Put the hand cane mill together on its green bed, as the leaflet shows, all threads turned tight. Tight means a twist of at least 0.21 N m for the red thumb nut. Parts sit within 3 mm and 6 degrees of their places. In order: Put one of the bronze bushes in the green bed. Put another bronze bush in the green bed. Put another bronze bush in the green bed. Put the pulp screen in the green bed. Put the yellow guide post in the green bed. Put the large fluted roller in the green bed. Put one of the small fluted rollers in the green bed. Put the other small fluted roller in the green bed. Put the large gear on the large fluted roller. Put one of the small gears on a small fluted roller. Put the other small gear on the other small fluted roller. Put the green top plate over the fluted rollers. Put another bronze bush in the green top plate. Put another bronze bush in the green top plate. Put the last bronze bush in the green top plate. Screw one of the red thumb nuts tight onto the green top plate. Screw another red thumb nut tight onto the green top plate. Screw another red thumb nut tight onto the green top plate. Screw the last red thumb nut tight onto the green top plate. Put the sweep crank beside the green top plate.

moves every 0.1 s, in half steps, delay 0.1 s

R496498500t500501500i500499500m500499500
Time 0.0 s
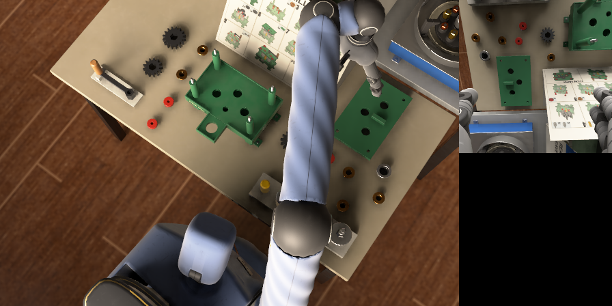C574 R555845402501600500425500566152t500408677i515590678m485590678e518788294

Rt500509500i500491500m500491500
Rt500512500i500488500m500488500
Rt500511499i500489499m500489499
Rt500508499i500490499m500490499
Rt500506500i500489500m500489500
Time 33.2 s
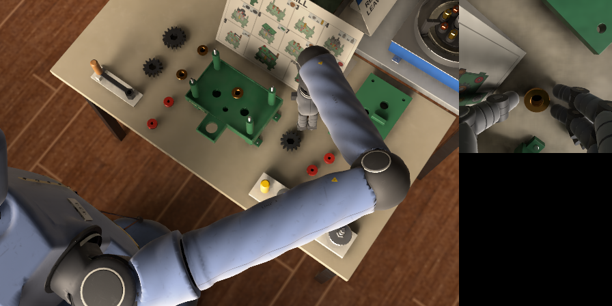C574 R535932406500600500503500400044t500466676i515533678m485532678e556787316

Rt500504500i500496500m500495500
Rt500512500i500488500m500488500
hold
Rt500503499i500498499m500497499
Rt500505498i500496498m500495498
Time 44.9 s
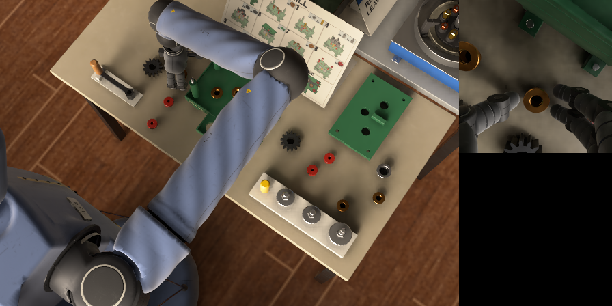C574 R439933440500600500486500401044t500466677i515533678m485532678e510796376

hold
R498498500
R498494500i500499500
R498492500
hold
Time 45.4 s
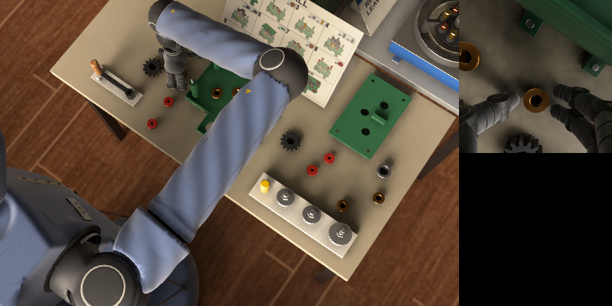C574 R439933440500600500486500401044t500466677i515533678m485532678e510796376

R498496500
hold
Rt500504500i500496500m500496500
Rt500512500i500488500m500488500
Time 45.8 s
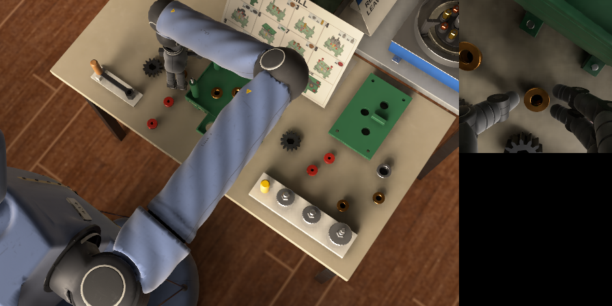C574 R439933440500600500486500401043t500466677i515532678m485532678e510796376

Rt500503499i500498499m500498499
Rt500502500i500498500m500498500
Rt500501500i500499500m500499500
Rt500507499i500495500m500495500
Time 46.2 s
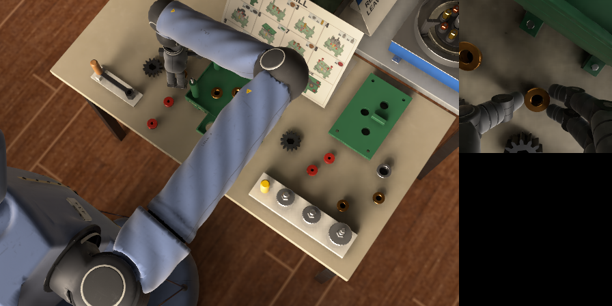C574 R439933440500600500486500401031t500473676i515526678m485526678e510796376

Rt500503500i500497500m500498500
Rt500501500i500499500
Rt500505499i500496499m500496499
Rt500510497i500493498m500493498
Rt500511496i500491497m500491497
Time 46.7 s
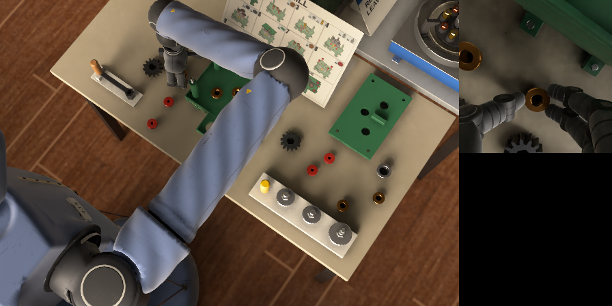C574 R439933440500600500486500401027t500475677i515525678m485524678e510796376

Rt500512496i500490497m500491497
hold
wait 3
R498496500
R498486500
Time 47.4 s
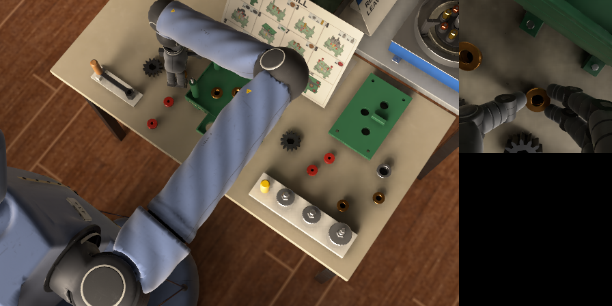C574 R439933440500600500486500401025t500476676i515524678m485523678e510796376

R498470500
R500450498
R502432496e508456492
R508414494e514440486
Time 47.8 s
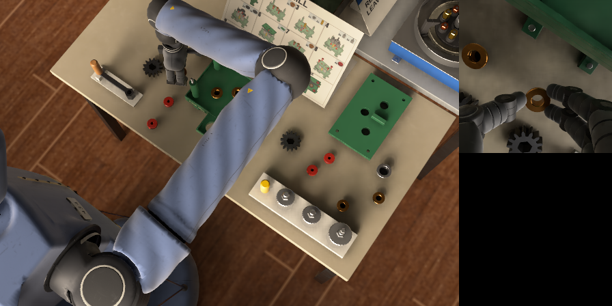C574 R439925440500600500486500401025t500476676i515524678m485524678e512789375

R512400494e518432480
R514394492
R516396492
R516394492
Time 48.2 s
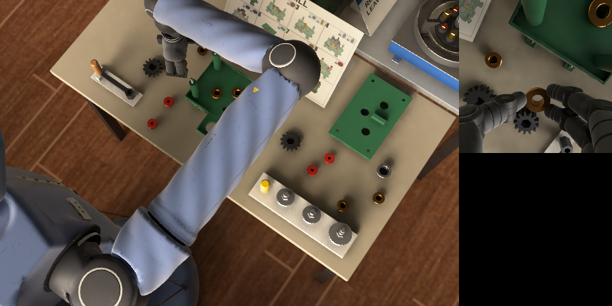C574 R442907439500600501486501401025t500476676i515524678m485524678e515777371

R520398488
R528402482e521436464
R539410471e525430454
R551426457498504500500e529418440
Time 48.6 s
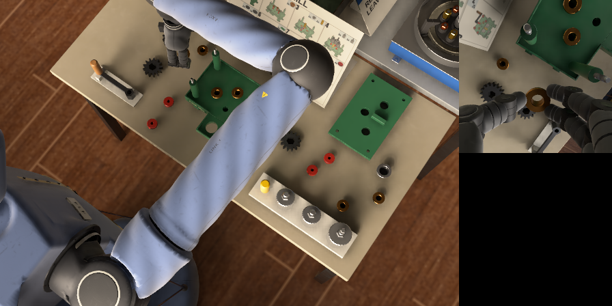C574 R447885436500600501486501401025t500476676i515524678m485523678e520763364

R561446443498512500500e539436431
R569468435498522500500e551470427
R571490433498530500500
R571512435498536500500
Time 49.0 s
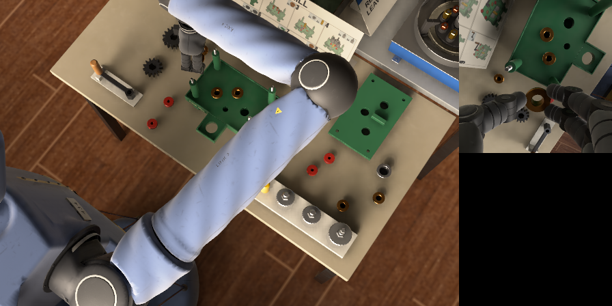C574 R462873423500600501475500403025t500476676i515524678m485523678e532750344

R569528437498536500500
R563544443498536498500e551534441
R557558449498536498500e543544453
R549572461498536498500e539554463
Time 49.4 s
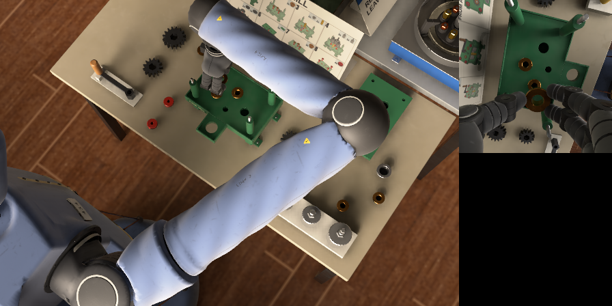C574 R476879411500600500452500412025t500476676i515524678m485523678e541755334

R543582467500532500500e533560469
R537584471500520500500
R530580475500508498500
R520564482500502498500
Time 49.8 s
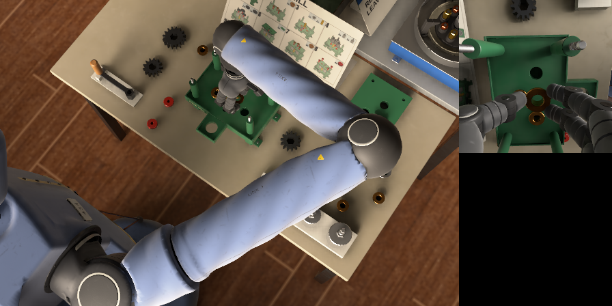C574 R487899403499600500434499425025t500476676i515524678m485523678e549770326

R508544490e512550492
R500522496e510536492
hold
R498496500
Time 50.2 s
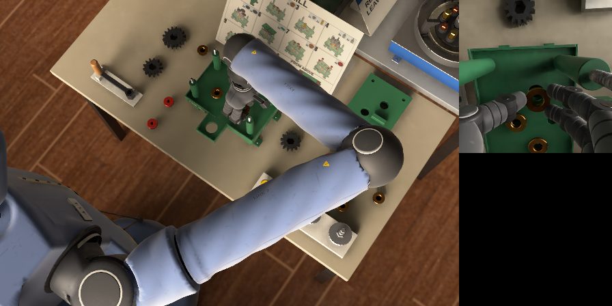C574 R490908401500600500433500425025t500476676i515524678m485523678e551777325

hold
hold
hold
R498504502
R498510502
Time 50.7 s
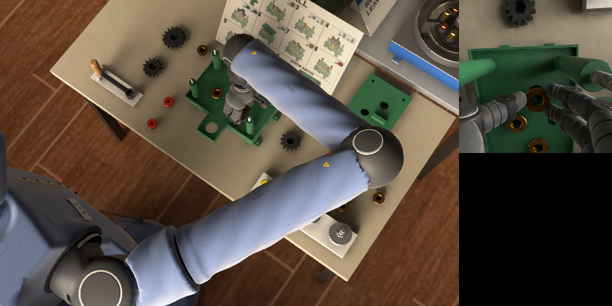C574 R490908401500600500433500425025t500476676i515524678m485523678e551776325

R498510500
R498506500
R498506500
R496506500
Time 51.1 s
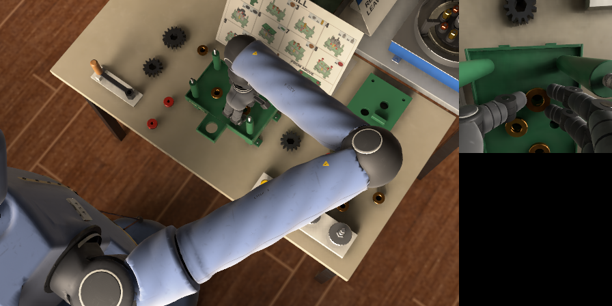C574 R490910402500600500434500425025t500476676i515524678m485524678e551778326

hold
hold
hold
R498496500
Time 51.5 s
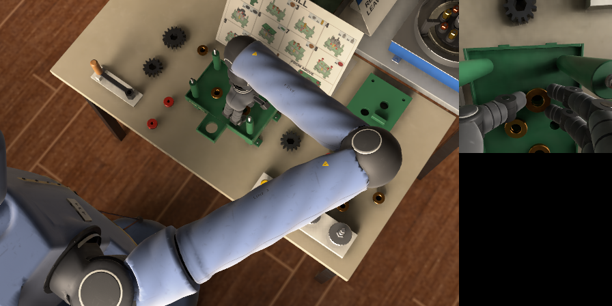C574 R490911402500600500434500425025t500476676i515524678m485524678e551779326

R496494498
hold
R496498500
R498500500
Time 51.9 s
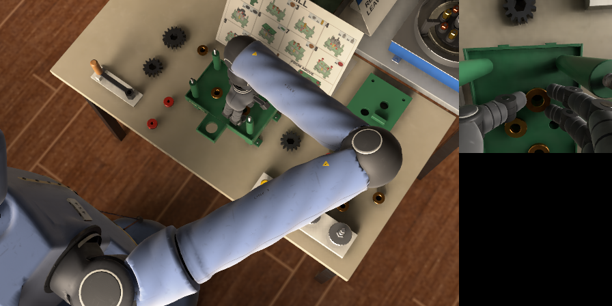C574 R490910401500600500433500425025t500476676i515524678m485524678e551778326

R498502500
hold
hold
R496502500t500505499i500495499m500495499
Rt500501500i500499500m500499500
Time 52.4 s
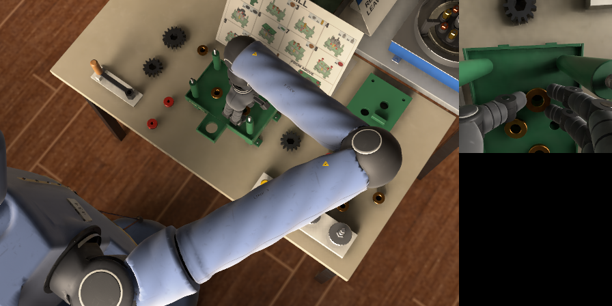C574 R490911402500600500433500425025t500476676i515524678m485524678e551779326

Rt500498500i500502500m500501500
R498502500t500497500i500503500m500503500
Rt500496500i500504500m500504500
Rt500491500i500508500m500508500
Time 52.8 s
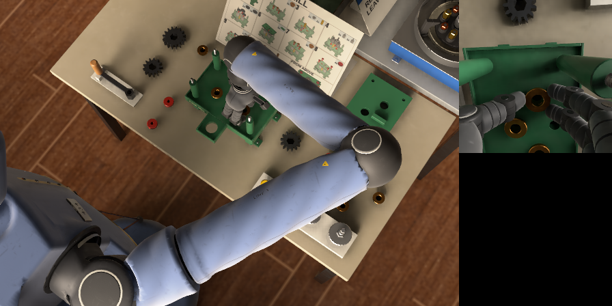C574 R490911402500600500433500425028t500475676i515526678m485525678e551779326

Rt500490500i500509500m500509500
Rt500490501i500508501m500509501
Rt500493501i500506501
Rt500495501m500505501
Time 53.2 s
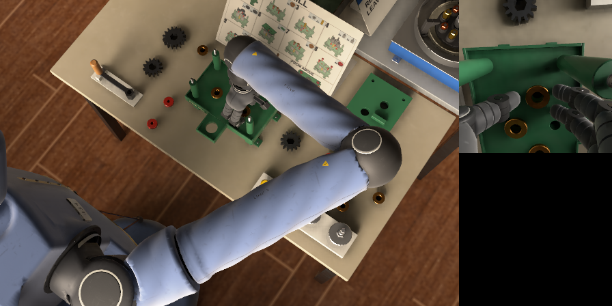C574 R490911402500600500434500425045t500466676i515533678m485533678e551779326

Rt500500501i500501500m500501500
Rt500506499i500496499m500496499
Rt500510498i500492499m500492499
Rt500512497i500491498m500491498
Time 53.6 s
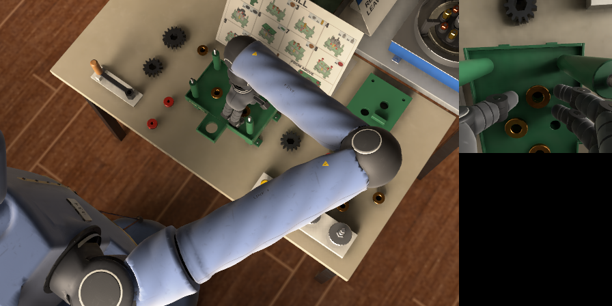C574 R490911402500600500433500425044t500466676i515532677m485533677e551779326

R496496498i500493499m500493499
R498490498t500493502i500505501m500504501
R498484500t500491503i500507502
R496480500
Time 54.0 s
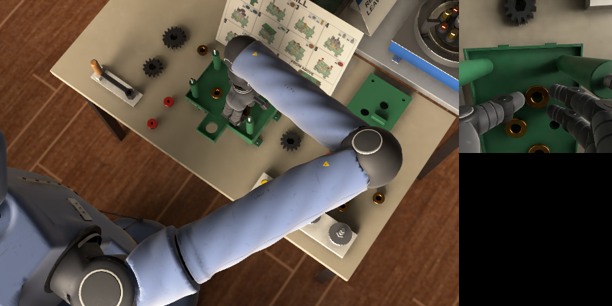C574 R490910401500600500433500425039t500469676i515530677m485530677e551778326

R496482500
hold
hold
hold
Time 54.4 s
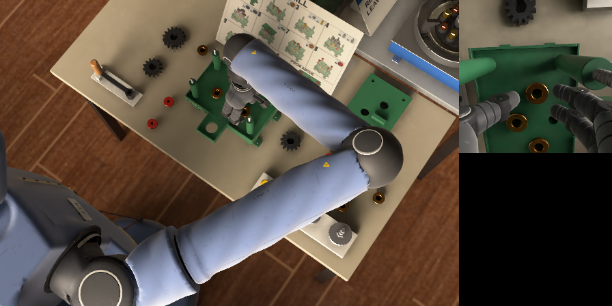C574 R489908402500600500433500425043t500467677i515532678m485532678e551777325

R500474502t500495500i500504500m500505501
R504446506
R508418510m500504500e498450486
R510402514500502500500e496442484
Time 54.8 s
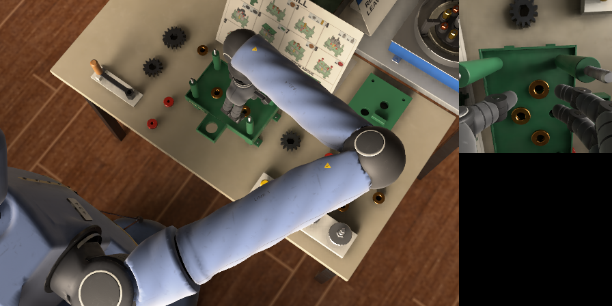C574 R491900402500600500433500425051t500462677i515536678m485536678e551774324

R514392514e496438478
R524396510e498442472
R548416497e509456454
R570442483500502500500e511454442
